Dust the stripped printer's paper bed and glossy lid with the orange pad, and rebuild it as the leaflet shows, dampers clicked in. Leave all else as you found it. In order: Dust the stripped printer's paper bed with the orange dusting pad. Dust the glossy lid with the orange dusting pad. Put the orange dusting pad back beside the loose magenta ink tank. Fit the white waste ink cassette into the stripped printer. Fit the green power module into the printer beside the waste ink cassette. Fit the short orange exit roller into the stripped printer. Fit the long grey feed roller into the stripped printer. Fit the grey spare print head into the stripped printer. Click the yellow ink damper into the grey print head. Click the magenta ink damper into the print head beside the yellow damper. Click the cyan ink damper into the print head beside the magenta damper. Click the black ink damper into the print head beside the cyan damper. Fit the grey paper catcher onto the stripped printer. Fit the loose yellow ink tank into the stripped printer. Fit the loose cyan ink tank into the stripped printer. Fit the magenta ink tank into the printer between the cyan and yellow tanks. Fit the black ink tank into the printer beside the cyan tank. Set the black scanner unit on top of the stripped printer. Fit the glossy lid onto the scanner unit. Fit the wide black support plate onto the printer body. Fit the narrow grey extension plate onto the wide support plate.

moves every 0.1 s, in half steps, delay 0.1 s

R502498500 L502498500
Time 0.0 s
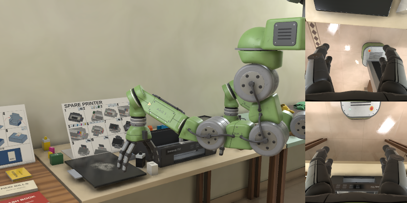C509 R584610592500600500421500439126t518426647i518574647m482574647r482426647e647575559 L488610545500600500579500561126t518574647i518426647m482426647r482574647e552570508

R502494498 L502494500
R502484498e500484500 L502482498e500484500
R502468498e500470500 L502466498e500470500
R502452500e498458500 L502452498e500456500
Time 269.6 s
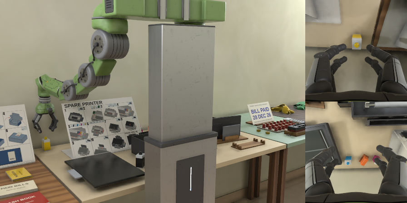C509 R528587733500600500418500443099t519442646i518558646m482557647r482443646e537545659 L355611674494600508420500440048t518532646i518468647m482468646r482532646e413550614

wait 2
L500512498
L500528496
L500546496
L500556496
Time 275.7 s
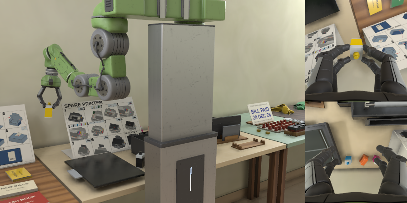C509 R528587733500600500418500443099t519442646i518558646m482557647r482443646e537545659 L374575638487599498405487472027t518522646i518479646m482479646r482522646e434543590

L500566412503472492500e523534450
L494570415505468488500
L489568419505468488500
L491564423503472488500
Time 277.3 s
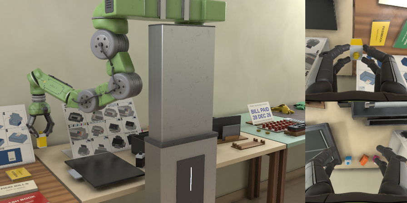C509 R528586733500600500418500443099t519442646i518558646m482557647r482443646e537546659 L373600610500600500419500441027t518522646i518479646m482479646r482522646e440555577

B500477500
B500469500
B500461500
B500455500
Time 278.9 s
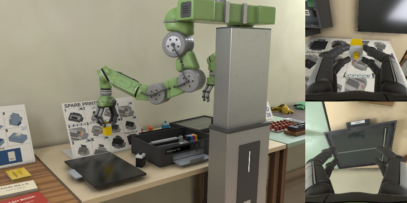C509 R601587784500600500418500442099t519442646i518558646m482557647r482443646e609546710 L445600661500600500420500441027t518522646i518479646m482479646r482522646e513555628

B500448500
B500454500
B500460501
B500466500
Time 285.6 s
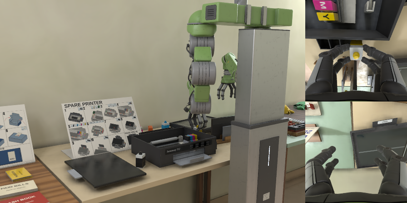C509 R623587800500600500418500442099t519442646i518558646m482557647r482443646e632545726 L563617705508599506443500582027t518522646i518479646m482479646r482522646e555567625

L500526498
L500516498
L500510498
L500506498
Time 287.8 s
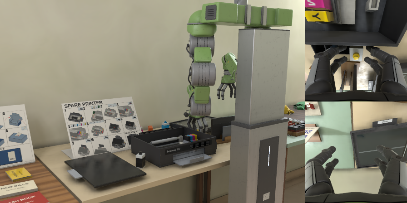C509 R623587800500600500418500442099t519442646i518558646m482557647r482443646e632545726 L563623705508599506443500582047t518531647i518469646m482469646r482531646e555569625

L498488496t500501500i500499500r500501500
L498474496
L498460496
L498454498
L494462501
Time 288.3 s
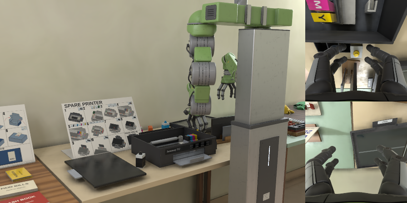C509 R623587800500600500418500442099t519442646i518558646m482557647r482443646e632545726 L563618705508599506443500582048t518532647i518468646m482469646r482532646e555568625

L489476511
L477484534
L460488559498500502500
L447492577498500504500
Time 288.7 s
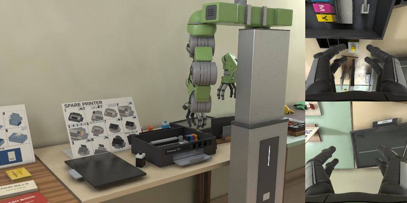C509 R623587800500600500418500442099t519442646i518558646m482557647r482443646e632545727 L559612710508599506443500582048t518532647i518468646m482469646r482532646e556566633

L440496589498500504500
L437498593498500504500
L437496593500500504500
L437496593499498506500
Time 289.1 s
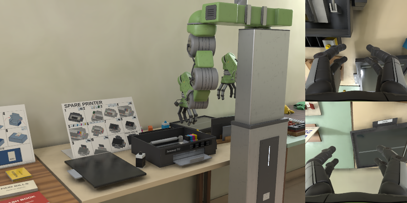C509 R623587800500600500418500442099t519442646i518558646m482557647r482443646e632545726 L547612728506600503443501582048t518532647i518468646m482469646r482532646e553564654

L435498592
L435498594499500506500
L435498594
L437498595502500504500
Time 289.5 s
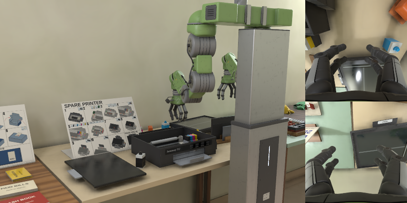C509 R623587800500600500418500442099t519442646i518558646m482557647r482443646e632545726 L535612745504600501442501582048t518532647i518468646m482469646r482532646e548561669

L439498591502498504500
L447498579501498506500
L456498564
L470498543502500504500
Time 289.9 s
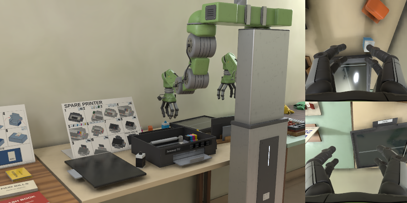C509 R623587800500600500418500442099t519442646i518558646m482557647r482443646e632545726 L522612765501600500442501581048t518532647i518468646m482469646r482532646e540550692

L482498524
L491500511
L495500506
hold
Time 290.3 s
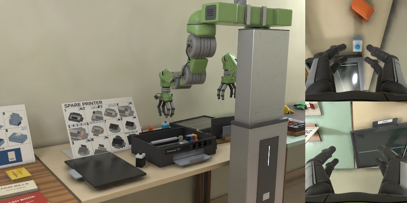C509 R623587800500600500418500442099t519442646i518558646m482557647r482443646e632545726 L519611771500600500442500581048t518532647i518468646m482469646r482532646e539547696

hold
L500498498500500500500
hold
hold
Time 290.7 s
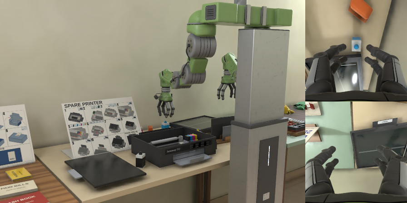C509 R623587800500600500418500442099t519442646i518558646m482557647r482443646e632545726 L518612771500600500442500581048t518532647i518468646m482469646r482532646e539547696

hold
L498498496
hold
L498498496
L498498496
hold
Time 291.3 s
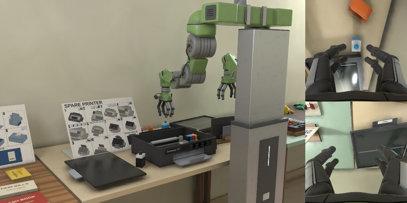C509 R623587800500600500418500442099t519442646i518558646m482557647r482443646e632545726 L518611771500600500442500581048t518532647i518468646m482469646r482532646e539546696

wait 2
L500510496
L502526498
L502546498
L502556500
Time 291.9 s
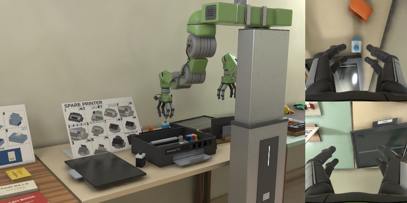C509 R623587800500600500418500442099t519442646i518558646m482557647r482443646e632545726 L518615771500600500442500581048t518532647i518468646m482469646r482532646e538547697

L500550498
L500534498
L500518496
L501510494
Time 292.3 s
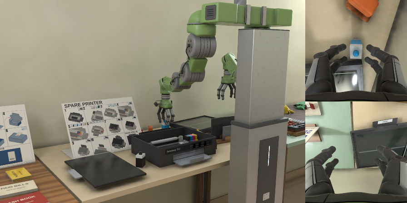C509 R623587800500600500418500442099t519442646i518558646m482557647r482443646e632545726 L518625772500600500442500581048t518532647i518468646m482469646r482532646e538548698

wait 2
L500498498
hold
Lt500497500i500502500m500502500r500498500
Lt500492500i500508500m500508500r500492500
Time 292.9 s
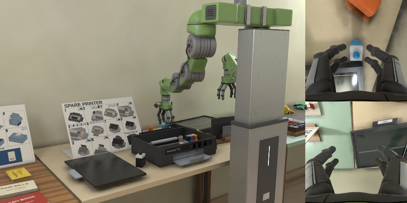C509 R623587800500600500418500442099t519442646i518558646m482557647r482443646e632545726 L518625772500600500442500581048t518532647i518468646m482469646r482532646e538549698

Lt500488500i500511500m500511500r500489500
Lt500489500i500511500m500511500r500489500
Lt500496499i500506499m500506499r500494499
Lt500491496i500514495m500513495r500487495
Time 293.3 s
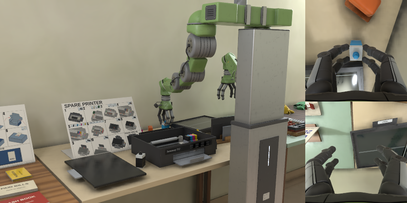C509 R623587800500600500418500442099t519442646i518558646m482557647r482443646e632545726 L518625772500600500442500581030t518522647i518476647m482477646r482523647e538549698

Lt500484493i500523491m500522491r500478491
Li500523491m500523491r500477491
L500496496
L500486496
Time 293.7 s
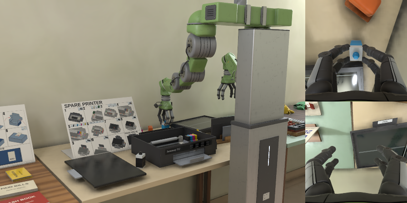C509 R623587800500600500418500442099t519442646i518558646m482557647r482443646e632545726 L518625772500600500442500581027t518521646i518478646m482479646r482521646e538549698

L500476496
L500464498
L500458498500502500500
L500460498
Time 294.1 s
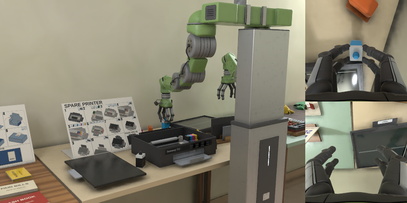C509 R623587800500600500418500442099t519442646i518558646m482557647r482443646e632545726 L519619772500600501442499582027t518521646i518478646m482479646r482521646e539548697

L498474496
L498484496
L500490498
L500494496
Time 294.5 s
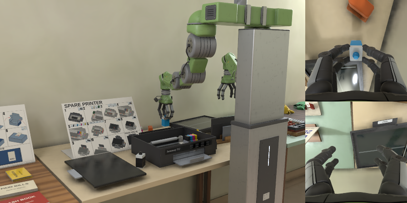C509 R623587800500600500418500442099t519442646i518558646m482557647r482443646e632545726 L518616772500600500442500582027t518521646i518478646m482479646r482521646e539547697

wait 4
L500498498
hold
hold
L500498496
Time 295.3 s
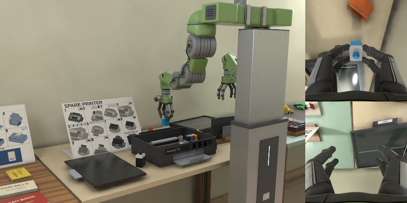C509 R623587800500600500418500442099t519442646i518558646m482557647r482443646e632545726 L519616772500600500442500582027t518521646i518478646m482479646r482521646e539547697

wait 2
R500494496e500496502 L500494498e500496504
R500480496e500484504 L500480498e500488504
R500466498e500472504 L500464498e500478502
R498462498e500470504 L500462496e500470502
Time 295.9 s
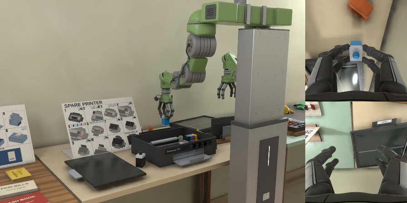C509 R623583800500600500418500442099t519442646i518558646m482557647r482443646e632542726 L519612772500600500442500582027t518521646i518478646m482479646r482521646e539545697

R500468496e500472504 L501468494e500468502
R500470496e500472502 L500472496e500468504
R500472498e500472502 L500472498e500470504
R498472498e500474502 L500472498e500472504
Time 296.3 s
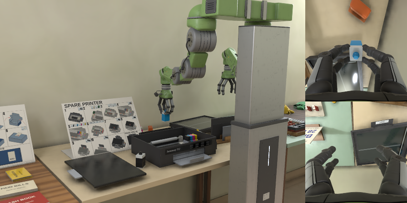C509 R623578800500600500418500442099t519442646i518558646m482557647r482443646e632538726 L519607772500600500442500582027t518521646i518478646m482479646r482521646e539541697

R498474496e500476502 L500472496e500472502
R500470496e500474502 L500470496e500470502
R500470496e500472502 L500470496e500470504
R500470498e500474504 L500472496e498470504
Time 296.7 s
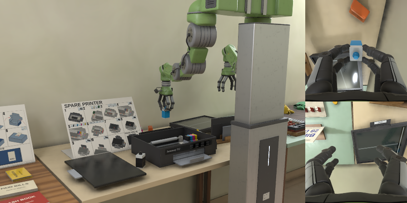C509 R623572800500600500418500442099t519442646i518558646m482557647r482443646e632531726 L519601772500600500442500582027t518521646i518478646m482479646r482521646e539534697

R500482496e500480502 L498482496e498472504
Re500490502 Le498480504
hold
R498498498
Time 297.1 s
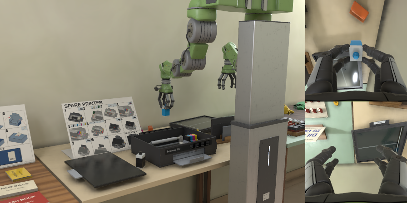C509 R623570800500600500418500442099t519442646i518558646m482557647r482443646e632528726 L519599772500600500443500582027t518521646i518478646m482479646r482521646e539530697

hold
L500496496
L507496489
L514496475
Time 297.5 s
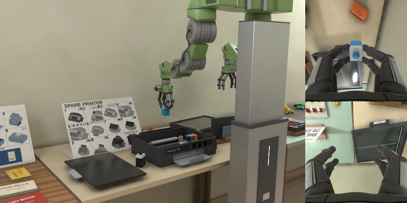C509 R623570800500600500418500442099t519442646i518558646m482557647r482443646e632528726 L519598771500600500442500582027t518521646i518478646m482479646r482521646e539531696

L530498453
L544498432
L556500413
L561498403
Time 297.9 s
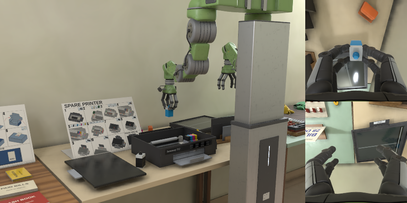C509 R623570800500600500418500442099t519442646i518558646m482557647r482443646e632528726 L525598762500600501442499582027t518521646i518478646m482479646r482521646e543537688

L565498402
L565500402
L565502402
L565502400
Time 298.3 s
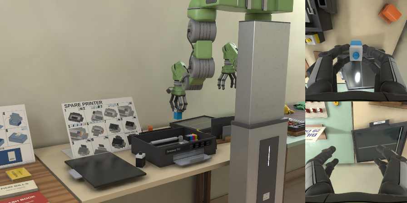C509 R623570800500600500418500442099t519442646i518558646m482557647r482443646e632528726 L540598740499600501442498582027t518521646i518478646m482479646r482521646e551546663

L567500400496502498500
L565500402
L565500402
L565500400
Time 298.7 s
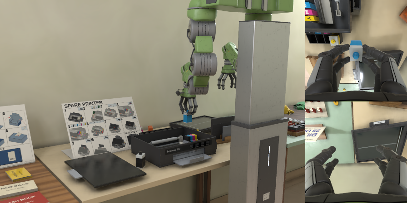C509 R623570800500600500418500442099t519442646i518558646m482557647r482443646e632528726 L552598723500600501443499582027t518521646i518478646m482479646r482521646e555548648

L565504400
L565510402
Re500498500 L563522405e485504418
L558532411
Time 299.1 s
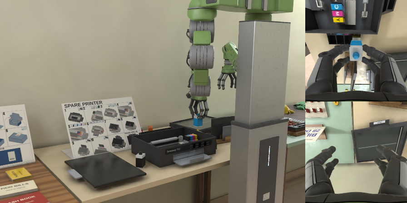C509 R623570800500600500418500442099t519442646i518558646m482557647r482443646e632528727 L566600701500600501443499582027t518521646i518478646m482479646r482521646e554547625

L547546430
L533554451
L519550472
L507536487
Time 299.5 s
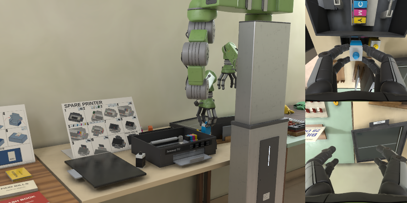C509 R623570800500600500418500442099t519442646i518558646m482557647r482443646e632528727 L573609690500600500443500582027t518521646i518478646m482479646r482521646e551549617

L502522496
L502512498
hold
hold
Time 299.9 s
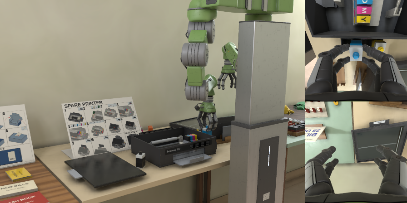C509 R623570800500600500418500442099t519442646i518558646m482557647r482443646e632528726 L574613690500600500443501582027t518521646i518478646m482479646r482521646e550550616

hold
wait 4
L498506498
L498512500502502500500
L500518500
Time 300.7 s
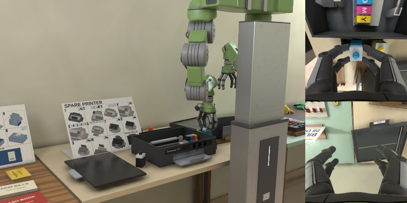C509 R623570800500600500418500442099t519442646i518558646m482557647r482443646e632528726 L574614690500600500443501582027t518521646i518478646m482479646r482521646e550550616

L500520500
L500528498
L500530498
L500526498
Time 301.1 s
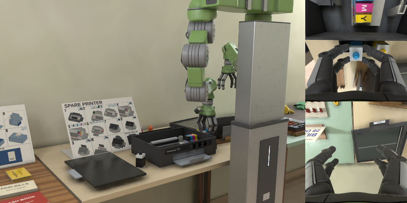C509 R623570800500600500418500442099t519442646i518558646m482557647r482443646e632528727 L573618690500600500444500583027t518521646i518478646m482479646r482521646e550552617

L500518498
L500510498
L500506498
hold
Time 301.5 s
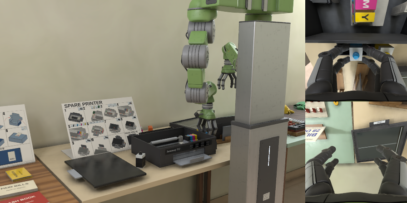C509 R623570800500600500418500442099t519442646i518558646m482557647r482443646e632528727 L574623690500600500444500583027t518521646i518478646m482479646r482521646e550553617

hold
Lt500489496i500518493m500517493r500483494
L500502498t500496499i500506498m500506498r500494498
Lt500501500i500499500m500499500r500501500
Lt500501500i500499500m500499500r500501500
Lt500502500i500499500m500499500r500502500
Lt500502500i500498500m500498500r500502500
Lt500506500i500495500m500495500r500506500
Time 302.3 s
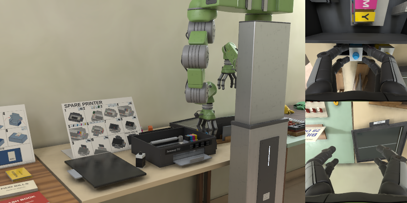C509 R623570800500600500418500442099t519442646i518558646m482557647r482443646e632528727 L574623690500600500444500583032t518523646i518476646m482476646r482524646e550553617

Lt500507500i500493500m500493500r500507500
Lm500494501
Lr500503501
Li500499501
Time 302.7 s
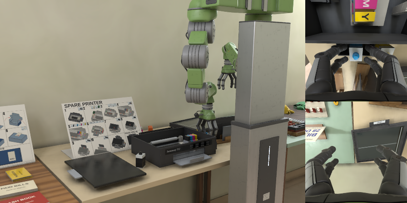C509 R623570800500600500418500442099t519442646i518558646m482557647r482443646e632528727 L574623690500600500444500583046t518530646i518469646m482469647r482531646e550553617

Lt500501501
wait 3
L500486496m500499500r500501500
L500470496i500499500
L500454498
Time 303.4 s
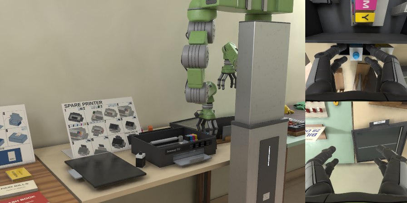C509 R623570800500600500418500442099t519442646i518558646m482557647r482443646e632528726 L574620690500600501444500583047t518531647i518468647m482468647r482532647e550552616

L500448498
L498456500500498500500
L492470501500496500500
L475478512500490500500
